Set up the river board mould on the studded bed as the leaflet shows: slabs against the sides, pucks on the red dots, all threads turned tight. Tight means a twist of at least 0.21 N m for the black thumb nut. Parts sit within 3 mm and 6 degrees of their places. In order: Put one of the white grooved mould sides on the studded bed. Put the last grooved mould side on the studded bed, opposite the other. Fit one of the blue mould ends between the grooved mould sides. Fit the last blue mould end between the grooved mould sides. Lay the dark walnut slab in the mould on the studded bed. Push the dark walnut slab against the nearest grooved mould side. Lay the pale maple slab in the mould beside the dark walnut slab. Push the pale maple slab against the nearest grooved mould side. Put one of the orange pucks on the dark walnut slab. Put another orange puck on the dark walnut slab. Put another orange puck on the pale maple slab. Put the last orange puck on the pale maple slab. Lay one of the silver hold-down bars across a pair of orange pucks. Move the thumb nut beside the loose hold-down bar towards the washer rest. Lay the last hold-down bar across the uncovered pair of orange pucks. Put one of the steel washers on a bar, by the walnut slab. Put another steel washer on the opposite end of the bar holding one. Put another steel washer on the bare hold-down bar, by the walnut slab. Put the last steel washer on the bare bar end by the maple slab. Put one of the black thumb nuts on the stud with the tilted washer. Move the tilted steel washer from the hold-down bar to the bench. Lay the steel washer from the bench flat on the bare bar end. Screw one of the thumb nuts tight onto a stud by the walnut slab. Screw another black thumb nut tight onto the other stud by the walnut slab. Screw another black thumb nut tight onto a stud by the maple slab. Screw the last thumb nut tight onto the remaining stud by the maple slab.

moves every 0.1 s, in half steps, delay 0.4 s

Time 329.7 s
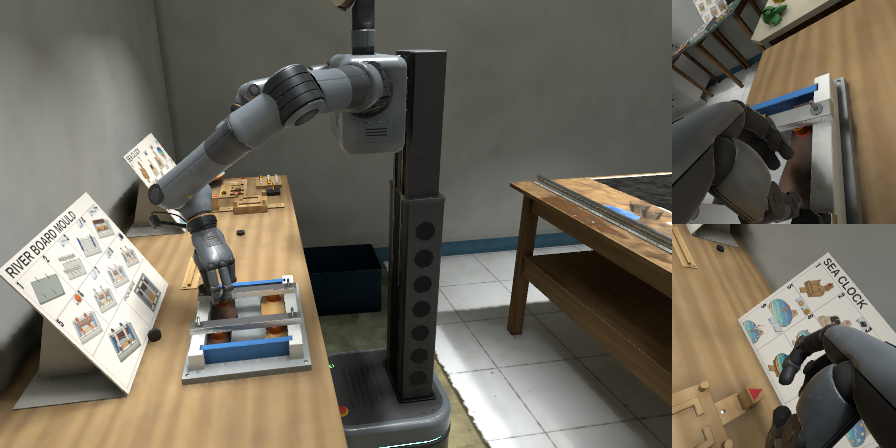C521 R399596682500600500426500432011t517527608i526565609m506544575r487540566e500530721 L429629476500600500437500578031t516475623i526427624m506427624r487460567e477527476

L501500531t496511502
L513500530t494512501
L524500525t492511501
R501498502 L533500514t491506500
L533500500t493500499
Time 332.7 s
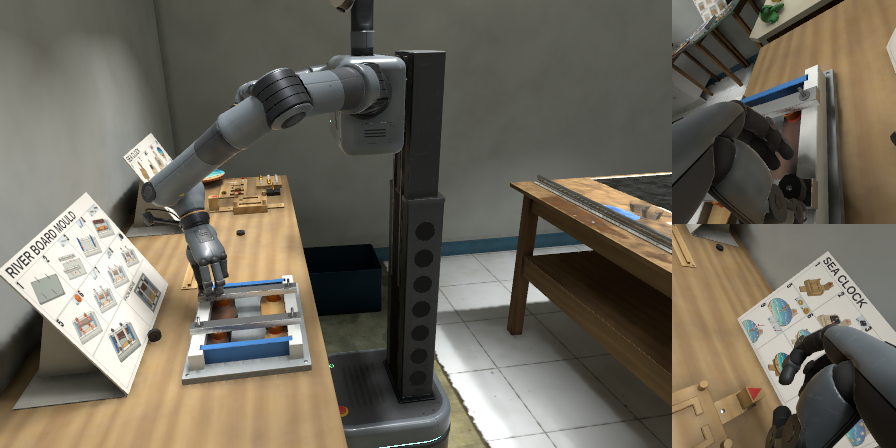C521 R399596683500600500426500433011t517527608i526565609m506544575r487540566e500531721 L425629483499600500437500578041t514485624i526427624m506427624r487460567e473528478

L524502501t502489499
L530502495
L529500486t502488498
L524500475t503488498
L513502470
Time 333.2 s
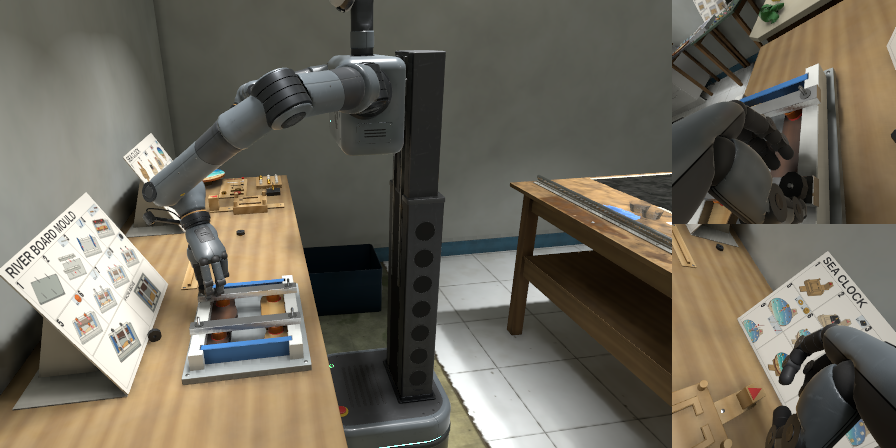C521 R399596683500600500426500433011t517527608i526565609m506544575r487540566e500531721 L426629484499600500437500578039t515483624i526427624m506427624r487460567e474527478

L501502468t505493499
L488500472t503500500
L479500483t500506501
R502500503 L472498494t499508501
L473498506t499506501
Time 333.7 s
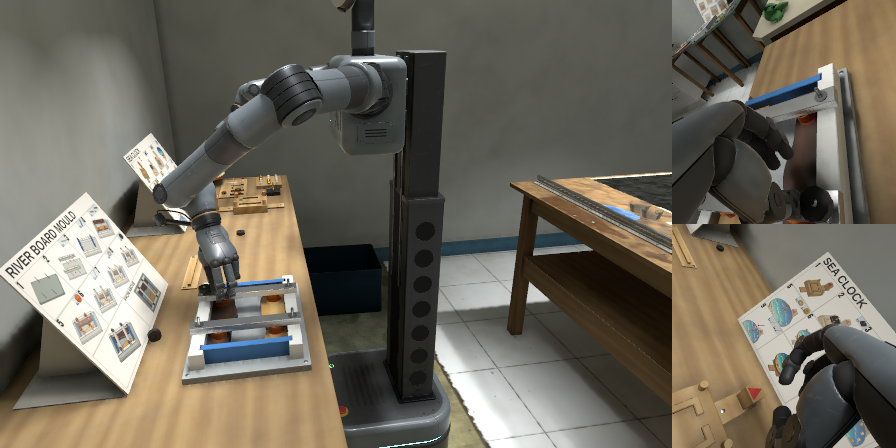C521 R399596682500600500426500432011t517527608i526565609m506544575r487540566e500531721 L432630480500600500437500578028t516472622i526427624m506427624r487460567e478526475

L474500515t499507501
L480502525t499508502
R498502501 L489502531t497511502
L497500535t495512502
L503500534t494511501
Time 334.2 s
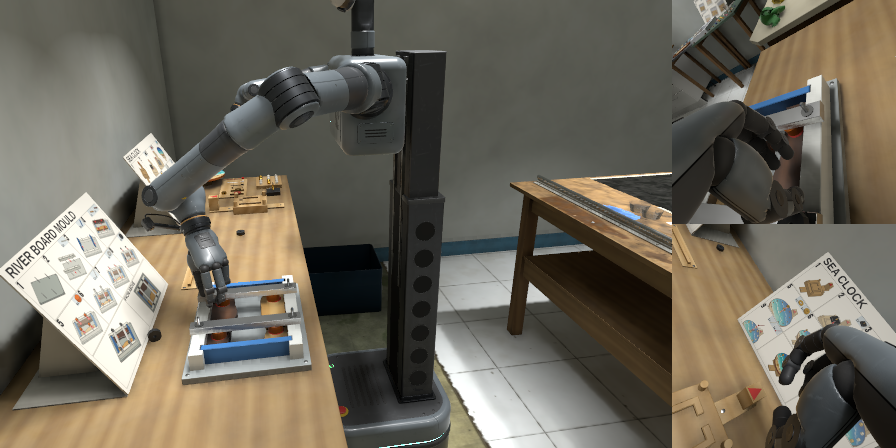C521 R399596682500600500426500432011t517527608i526565609m506544575r487540566e500531721 L426629476500600499437500577029t518473622i526427624m506427624r487460567e475528477

L504500528t493508500
R502498499 L500498519t496502499
L497498509t500496499
Lt502494499
hold
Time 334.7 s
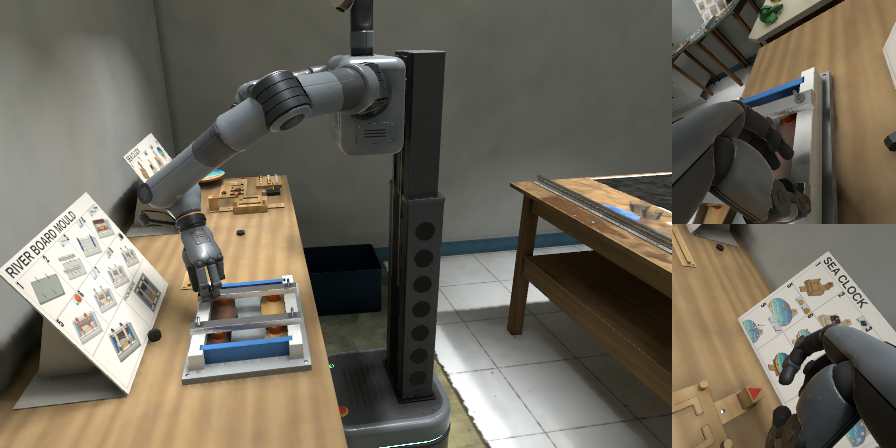C521 R399596683500600500426500433011t517527608i526565609m506544575r487540566e500531721 L424630484500600500437500578040t517484624i526427624m506427624r487460567e472529479

hold
hold
hold
Lt500496500i500504500m500504500
hold
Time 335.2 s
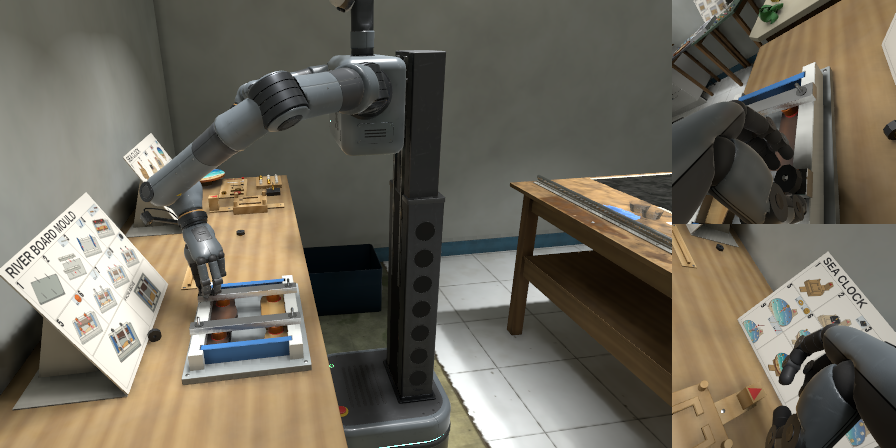C521 R399596682500600500426500433011t517527608i526565609m506544575r487540566e500531721 L423630485500600500437500578036t516480623i526427624m506427624r487460567e471529479

Li500504500m500504500
Lt500497500i500504500m500504500
Lt500497500i500504500m500504500
Lt500497500i500504500m500504500
Lt500502500i500504500m500504500
